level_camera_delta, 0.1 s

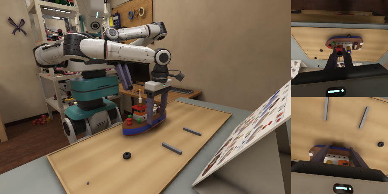R 40 269 582, -8 99 7, -64 0 -77, 84. L -87 146 667, 29 90 -32, 58 10 81, 25. Base. Camera 1161, -1 29 96, 100 3 0

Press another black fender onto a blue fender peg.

R504524503499501499500 L484554503509510495475
